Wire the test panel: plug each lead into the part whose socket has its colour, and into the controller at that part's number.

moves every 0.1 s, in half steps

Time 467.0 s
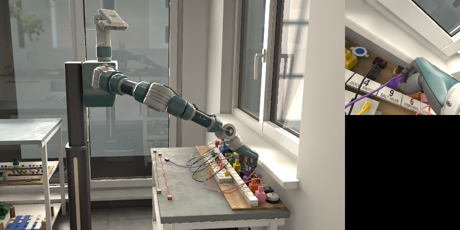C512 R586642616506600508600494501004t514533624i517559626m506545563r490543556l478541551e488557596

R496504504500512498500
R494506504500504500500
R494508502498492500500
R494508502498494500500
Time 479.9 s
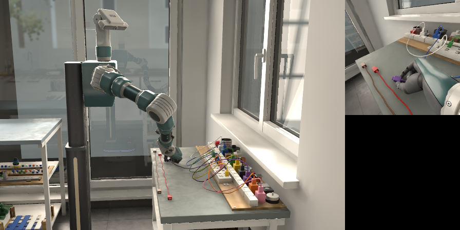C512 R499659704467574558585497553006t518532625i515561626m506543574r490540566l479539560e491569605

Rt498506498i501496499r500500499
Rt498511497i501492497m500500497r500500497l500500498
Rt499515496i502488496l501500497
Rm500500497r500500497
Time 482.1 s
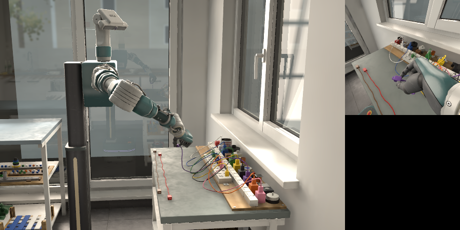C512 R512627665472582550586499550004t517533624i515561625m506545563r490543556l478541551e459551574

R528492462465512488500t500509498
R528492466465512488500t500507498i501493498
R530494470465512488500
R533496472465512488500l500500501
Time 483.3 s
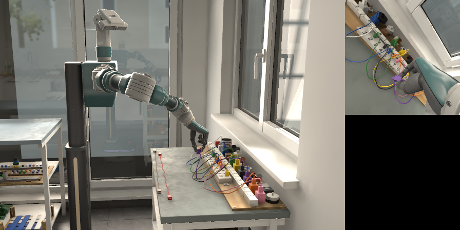C512 R535626645500599483597504523004t518533624i515561625m506545564r490542557l478541552e473545582

R545504485465512486500e554500541
R551506485465512488500e557502545
R559510485469512490500e555504549
R573516484477508491500t501508498
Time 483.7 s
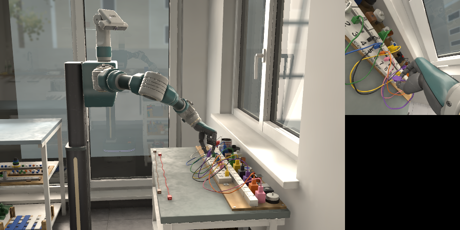C512 R545627641505592462599501515005t518533624i515561625m506545564r490542557l478541552e485545592

R579526484486504495500t501507498
R574546490t500508498
R556560497498500498500t500510497i501490497r499501499l501500499
R528560500t500512496i502488496m500500499e520530529
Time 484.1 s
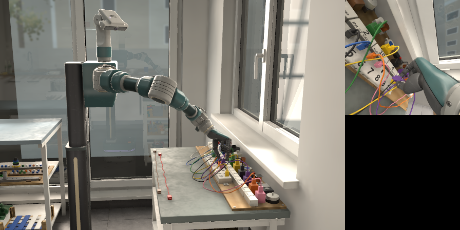C512 R561635638506588453599500511004t518533624i515561625m506545564r490542557l478541552e492550601

R506548500t500513496i502487496l500500499
R498526492t498513496i502486496
R499508486t498508498i502491498r500500499
R499500482500500500500t498507498i501493498
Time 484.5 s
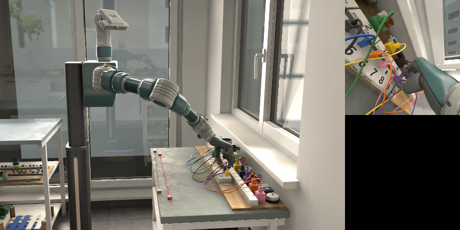C512 R564643636506588453599499511004t517534624i515561626m506545563r490543556l478541551e493553602

R499498488t499508498i501492498m500500501r500500501l501500501
R498496502
R497496512
hold
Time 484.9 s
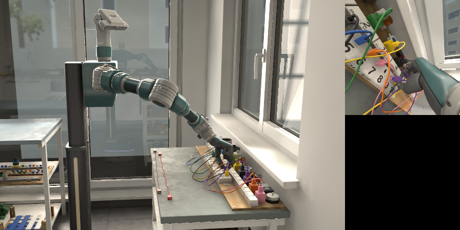C512 R564643635506588453599499511004t516534625i515561626m506545563r490543557l478541552e492553602

R496498506
hold
hold
R496502506492502496500
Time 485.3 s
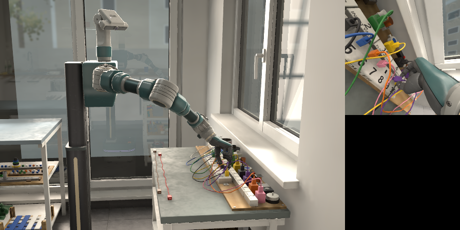C512 R564643635506588453599499511004t516534625i515561626m506545563r490543557l478541552e493553602

R497504510484502493500
R497508510482502493500
R496508506486502493500
R496506504
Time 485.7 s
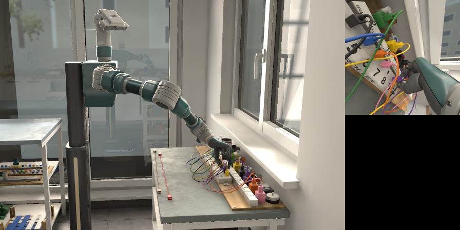C512 R563645637509582443599496510004t516534625i515561626m506545563r490543557l478541552e495556607

R496502502
Rm500500502r500499501l500500501
hold
Rt500509498i501490497m500500501
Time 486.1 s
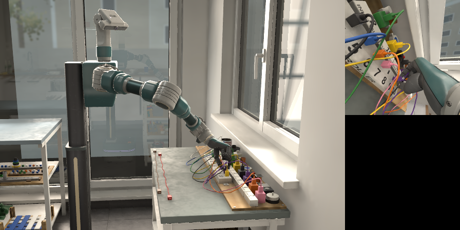C512 R563645637510581443599495510004t515534624i515561626m507544565r490542558l478541553e496556607

Rt500510497i502488496m500500499r500500499l501500499
Rt501513496i503486495r500501498
R498500502512500501500t501516494i503483494l500500499e493494488
R498502502526500503500t502518493i503482493m500501499
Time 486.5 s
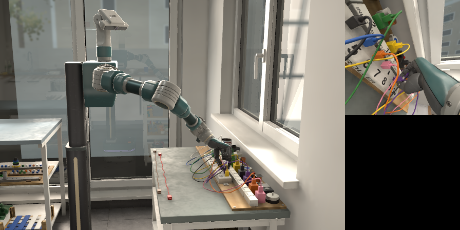C512 R563645637509585448599495510003t515534624i516561626m507544564r490543557l478541552e495556606

R498500502534500504500t502518494
R496500500534500504500t503516495i503483494
R496502502534500504500t503518494i503482493
R496502502534500502500t504518494e476498471
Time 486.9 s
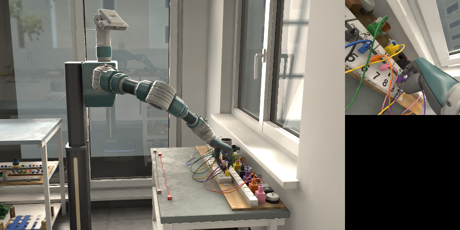C512 R563646638507595470600495508004t514534624i516561625m507545563r490543556l478541551e490555599

R498500498534500502500t503518494r500500499l501501499
R498500496534500504500
R498500498534500504500
R498500498532500502500
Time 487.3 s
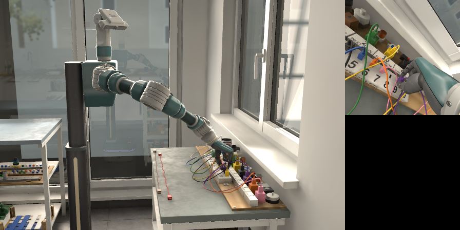C512 R563646638505600495600496507004t514534624i515560625m507545563r490543556l478542551e484555593

R498500498520500501500
R498500498
Rt502513496i502487496
Rt502508498i502491498
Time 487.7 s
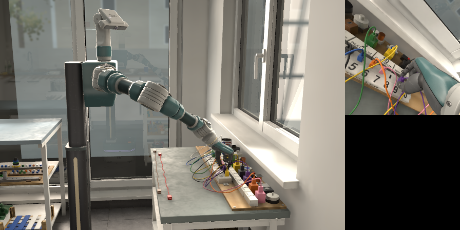C512 R563646637504600501600495507004t514534624i515561626m507545563r490543556l478542550e482555591

hold
Rt502510497i502490497l500499501
Rt502512497i501488496
Rt502513496i502486495
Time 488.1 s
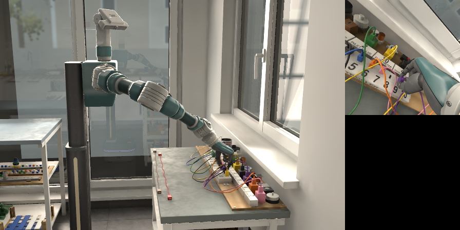C512 R563646637505600501600495507004t514534624i516561626m507545563r490543556l478541551e482555591

Rt502515495i502485495
R498500498t503518494i503483494
R498500498500502500500t503520493i503481493
R498502498500508498500
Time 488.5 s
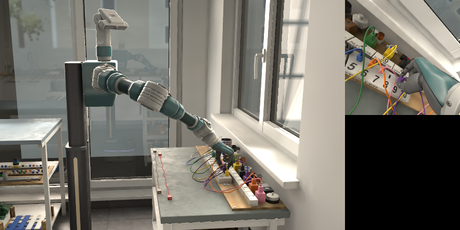C512 R564646637505600501600495505004t514534624i516560626m507545563r490543556l478541551e482555590

R496504500500512498500l500501500
R498504500500514500500
R498506500
R496508500500498500500
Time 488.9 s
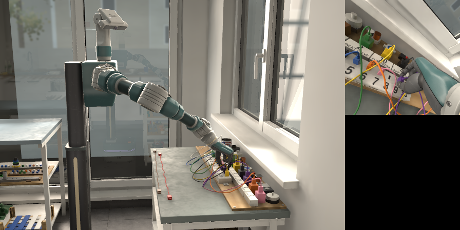C512 R564646637505600501600495498004t514534624i517560626m507545563r490543556l478542551e482556591

hold
R496508498498508500500
R498510498498516500500
R496510500500508500500
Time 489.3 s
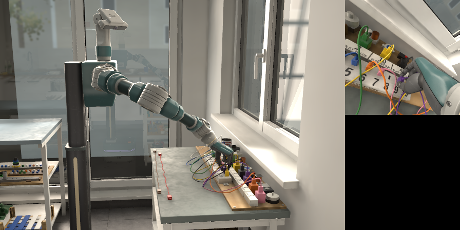C512 R564646637506600500600494494003t514534624i517560626m507545563r490543556l478542551e483557591

R496508498500496500500
hold
R496510498498496500500
hold
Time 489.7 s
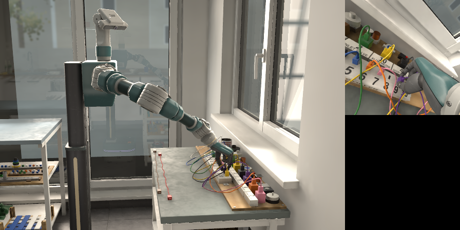C512 R563646637506600500600494497003t514534624i517560626m507545563r490543556l478542551e482557591

hold
R496508498500500502500
hold
R496506498
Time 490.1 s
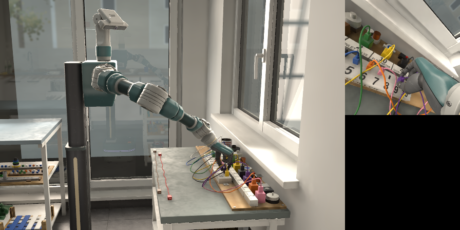C512 R563646637506600500600494497003t514534624i517560626m507545563r490543556l478542551e482557591

R496504498498504502500
R496502500498506502500e506494504
R494504500500510500500
R496504500500506500500
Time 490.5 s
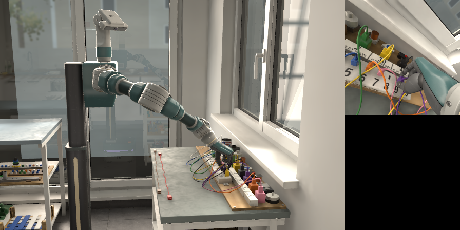C512 R563646637506600500600495493003t514535624i517560626m507545563r490543556l478542551e483556591

R496506498500498500500
R496506498498500500500
R496508498498514500500
R496508498500518500500
